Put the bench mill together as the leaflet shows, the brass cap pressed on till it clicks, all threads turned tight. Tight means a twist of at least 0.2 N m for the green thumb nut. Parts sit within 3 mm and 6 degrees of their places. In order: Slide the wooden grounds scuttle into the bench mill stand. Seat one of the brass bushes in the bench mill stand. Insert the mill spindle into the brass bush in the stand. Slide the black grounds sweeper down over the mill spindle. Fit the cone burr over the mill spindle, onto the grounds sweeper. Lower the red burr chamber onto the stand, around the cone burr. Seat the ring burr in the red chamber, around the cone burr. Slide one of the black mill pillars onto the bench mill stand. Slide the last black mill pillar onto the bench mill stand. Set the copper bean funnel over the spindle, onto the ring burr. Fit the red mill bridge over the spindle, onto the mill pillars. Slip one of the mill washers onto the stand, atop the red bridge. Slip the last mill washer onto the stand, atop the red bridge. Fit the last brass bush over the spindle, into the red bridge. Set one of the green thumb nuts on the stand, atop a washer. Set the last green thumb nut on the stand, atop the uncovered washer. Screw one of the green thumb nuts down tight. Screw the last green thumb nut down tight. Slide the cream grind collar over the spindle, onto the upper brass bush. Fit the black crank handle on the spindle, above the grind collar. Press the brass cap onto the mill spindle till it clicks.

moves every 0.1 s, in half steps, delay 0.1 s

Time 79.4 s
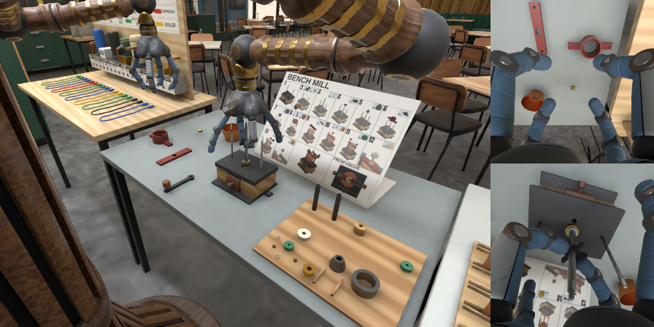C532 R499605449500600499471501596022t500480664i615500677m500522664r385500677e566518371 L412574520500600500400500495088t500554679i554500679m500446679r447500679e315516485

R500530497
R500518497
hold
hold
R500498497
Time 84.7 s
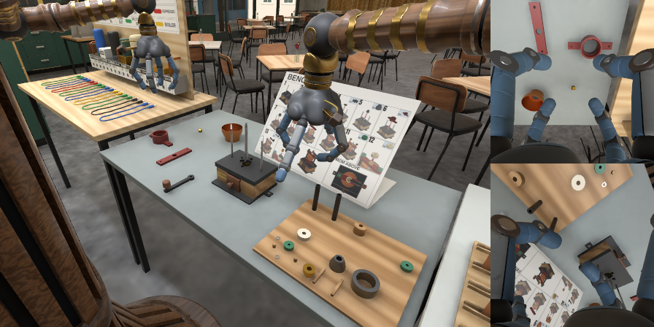C532 R540589397500600500416500555048t500466663i644500660m500534663r354500657e581496301 L412574520500600500400500494088t500554679i554500679m500446679r447500679e315516485

R528534405500476500500
R528532405500476500500
R528532405500476500500e473466419
R526534407499478501500e471468426
R525544414499480499500
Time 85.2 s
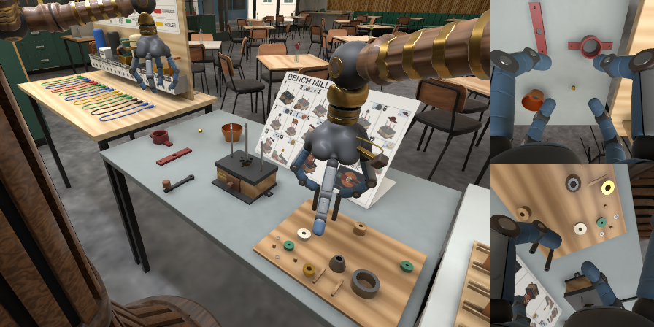C532 R548599372500600501406500533048t500466663i644500660m500534663r354500657e574489276 L413574519500600500400500494088t500554679i554500679m500446679r447500679e315516485

R521560425499482499500
R514576450500488500500
R507584472500494500500
R503576489
R500556497
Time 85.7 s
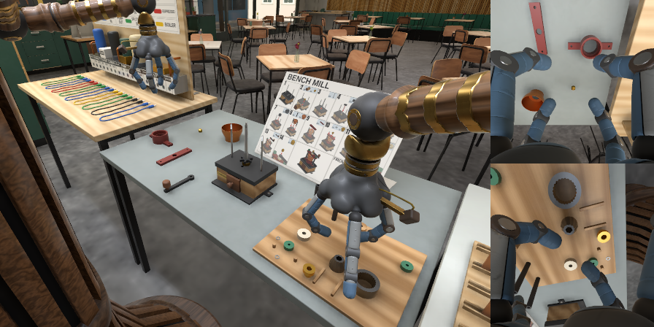C532 R553618357500600500402500522048t500466663i644500660m500534663r354500657e569497269 L413574519500600500400500494088t500554679i554500679m500446679r447500679e315516485

R499528499
R497508497500500500500
hold
hold
R504510504
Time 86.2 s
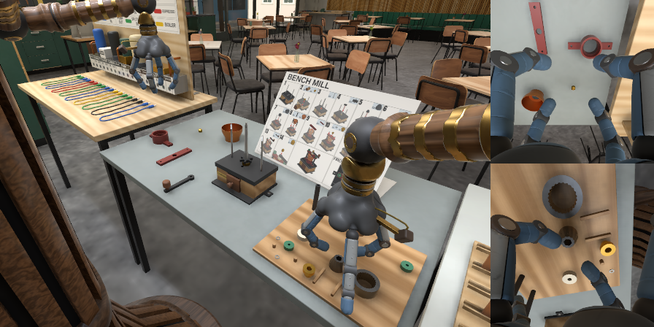C532 R552624357500600500402500522048t500466663i644500660m500534663r354500657e568499269 L413574519500600500400500495088t500554679i554500679m500446679r447500679e315516485

R509524508
R507534505
R501538501
R497538500
R497536497
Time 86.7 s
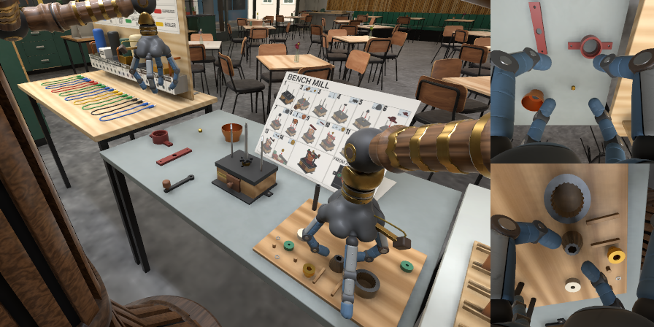C532 R554632359500600500402500522048t500466663i644500660m500534663r354500657e568506272 L413574520500600500400500495088t500554679i554500679m500446679r447500679e315516485

R499528499
R501520499
R499510499
hold
hold
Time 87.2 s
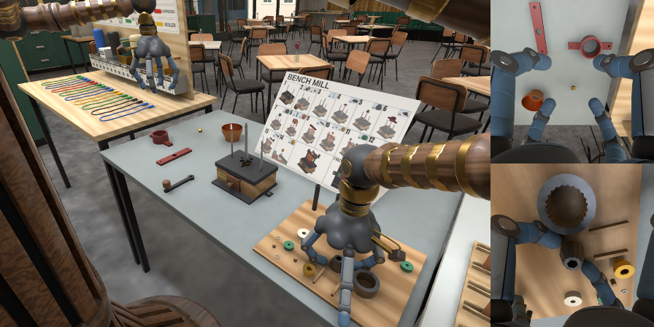C532 R554638359500600500402500522048t500466663i644500660m500534663r354500657e568509273 L413574520500600500400500494088t500554679i554500679m500446679r447500679e315516485

Rt500502500i502500498m500497500
R499500499t500504500m500495500
Rt500504500
Rm500495500
Rt500502500m500495500
Rt500506500m500495500
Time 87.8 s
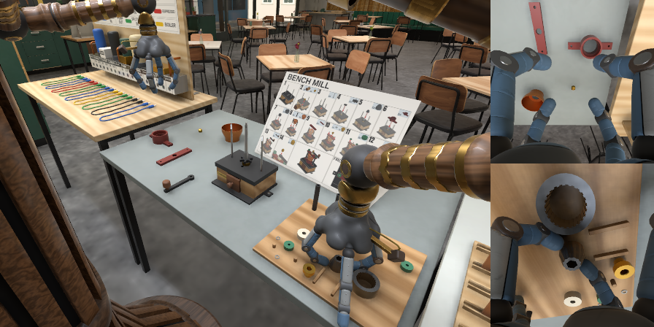C532 R554638359500600500402500522038t500471663i643500661m500528663r354500657e568509273 L413574520500600500400500494088t500554679i554500679m500446679r447500679e315516485

Rm500499500
Rt500500499m500499499
Rt500502497i502500498m500493496r503500503
Rt500506495i498500502m500487492r507500506
Rt500509494i494500505m500484490r507500506
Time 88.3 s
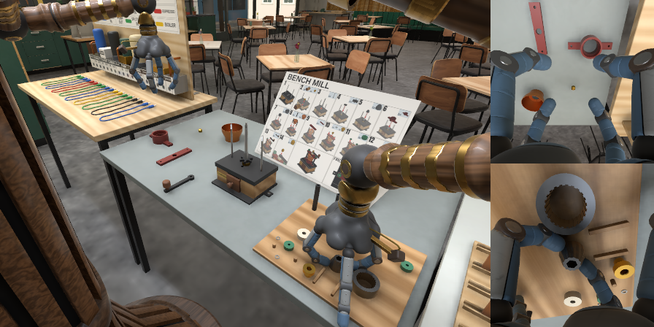C532 R554638359500600500402500522033t500473662i641500662m500525662r356500659e568509273 L413574520500600500400500494088t500554679i554500679m500446679r447500679e315516485

Ri492500506m500486491r508500506
Rt500509494i491500506r508500506
Ri493500505r508500506
Ri492500505r508500506
R500494497i492500505r508500505
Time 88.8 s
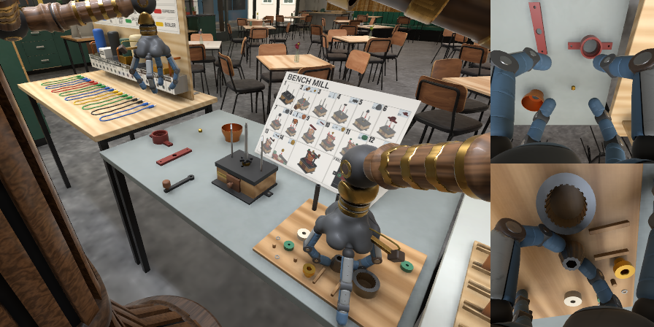C532 R554638359500600501402500522032t500473662i630500670m500525662r364500666e568509273 L413574520500600500400500494088t500554679i554500679m500446679r447500679e315516485

R500474497r508500505
R499448499i495500503r508500505
R497422500i496500502r508500505
R499402501r508500505
R494396508
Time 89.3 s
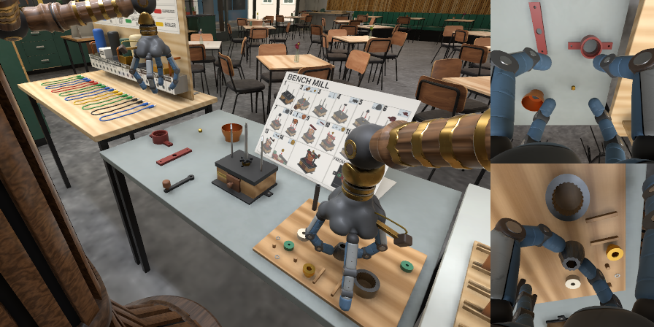C532 R554622359500600500402500522032t500473662i622500675m500525662r377500674e569498270 L413574519500600500400500495088t500554679i554500679m500446679r447500679e315516485

R485404522500504500500i497500501
R470430551500510500500
R457454578499514501500
R451468589499516501500i496500501
R450468591500518500500
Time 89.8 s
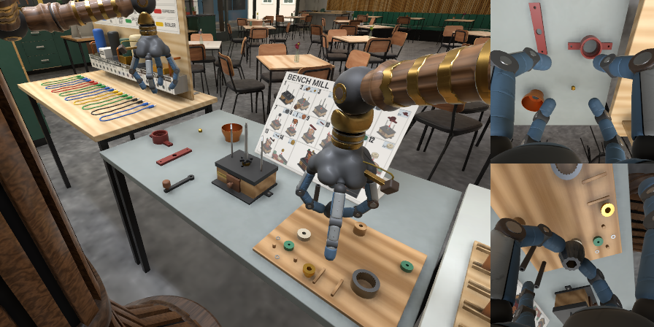C532 R545604374500600500405500531032t500473662i618500676m500525662r380500676e575495282 L413574520500600500400500494088t500554679i554500679m500446679r447500679e315516485

R450466591500518500500
R448466589500516500500
R447468588500516500500
R450468588501518501500
R451466589503518500500
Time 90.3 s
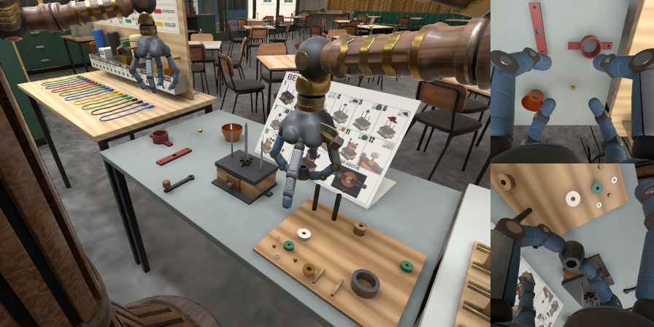C532 R532595399500600499412500547032t500473662i615500677m500525662r380500676e581505310 L412574520500600500400500494088t500554679i554500679m500446679r447500679e315516485

R451466589501516499500
R450466588500516500500
R450466588501516501500
R450466588503516500500
R451466587501516499500e483502610
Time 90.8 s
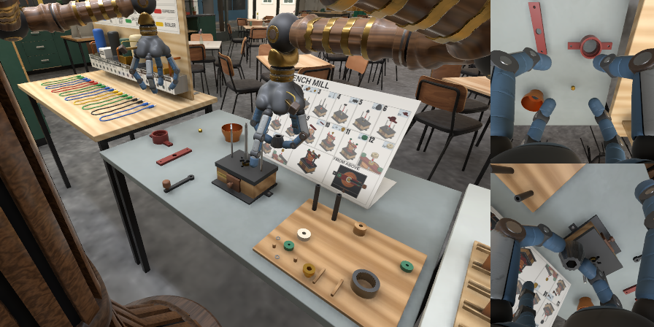C532 R518586424500600499421500561032t500473662i615500677m500525662r380500676e579510340 L412574520500600500400500494088t500554679i554500679m500446679r447500679e315516485

R451466587501518499500e477498609
R451466587503518500500e472498603
R451468587503516500500e468496599
R454472581501516501500e465496590
R466492560501512501500e470504565
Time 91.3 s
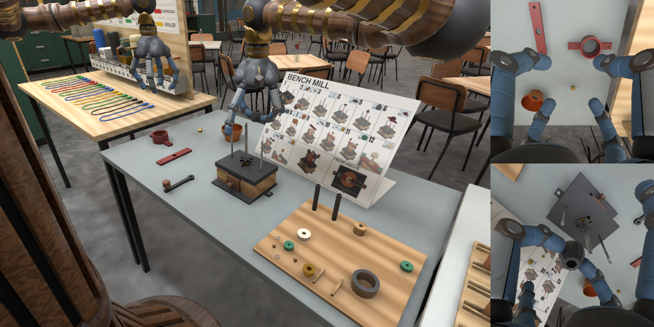C532 R505578449500600499432501573032t500473662i615500677m500525662r380500676e571509369 L412574520500600500400500494088t500554679i554500679m500446679r447500679e315516485

R480512534503506500500e478508538
R492512512
Rm498487492
R502498496
hold
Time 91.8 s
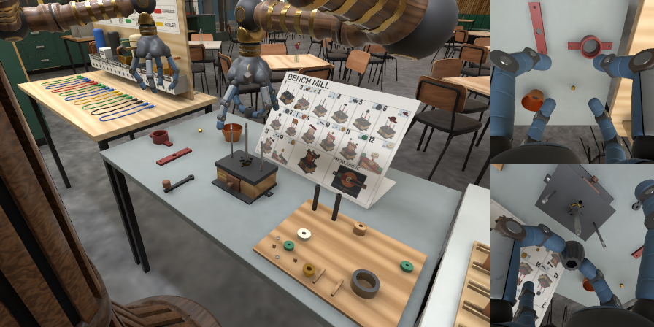C532 R502580454500600500434500575032t500473662i615500677m499525662r380500676e569510374 L413574520500600500400500495088t500554679i554500679m500446679r447500679e315516485

hold
R495502491
R491504484500502500500
R491506478
R491506478
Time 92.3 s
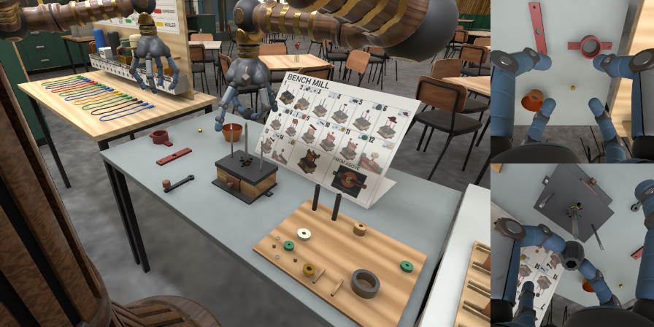C532 R501581452500600500435500576032t500473662i615500677m499525662r380500676e569511372 L412574520500600500400500494088t500554679i554500679m500446679r447500679e315516485

R491508481
R492510485
R496512493
R499512496
R500512497
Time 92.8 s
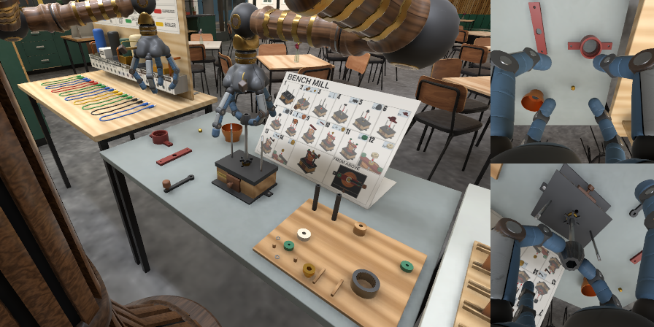C532 R499585449500600500435500576032t500473662i615500677m499525662r380500676e568513371 L412574520500600500400500494088t500554679i554500679m500446679r447500679e315516485

R500512497
hold
Rt500509494m500487492
hold
hold
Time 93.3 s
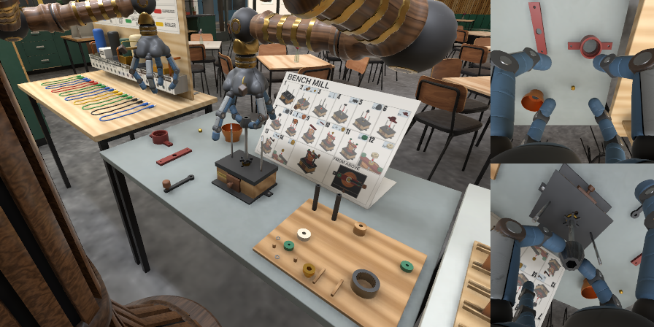C532 R499586449500600500435500576032t500473662i615500677m499525662r380500676e568514371 L412574520500600500400500494088t500554679i554500679m500446679r447500679e315516485

hold
R502498496
hold
hold
hold
R499516496
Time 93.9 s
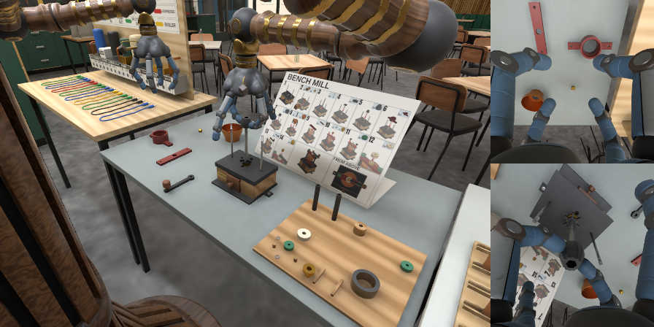C532 R499586449500600500435500576032t500473662i615500677m500525662r380500676e568514371 L412574520500600500400500494088t500554679i554500679m500446679r447500679e315516485

R500536497
R502546496e493518498
R500550497
R500552497
R503558495m503485491
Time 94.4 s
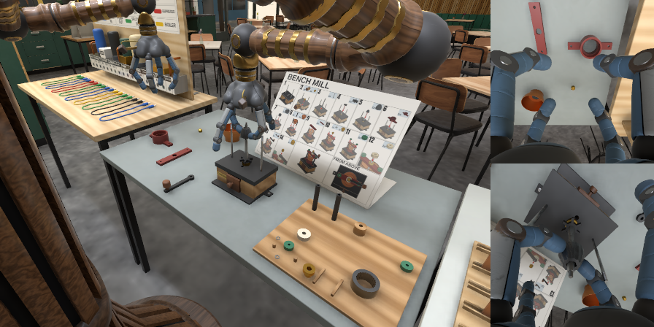C532 R498598449501600499436501577032t500475661i615500677m496526663r380500676e566519371 L412574520500600500400500494088t500554679i554500679m500446679r447500679e315516485

R507562496
R506552497
R506534497
R504520499
R503514497
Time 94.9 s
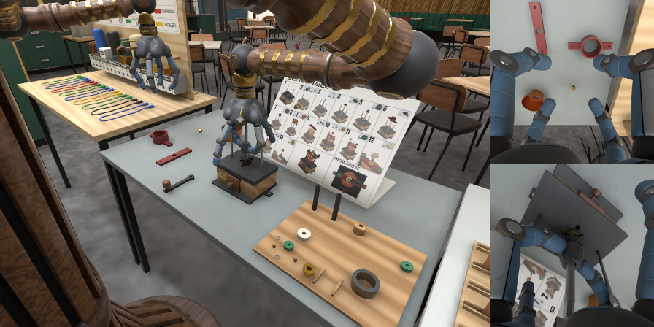C532 R499609449501600500438501579032t500474662i615500677m497525662r380500676e564525369 L413574519500600500400500495088t500554679i554500679m500446679r447500679e315516485

R503508497t500509495m502486491
hold
hold
R503496497e504488504
R503492497
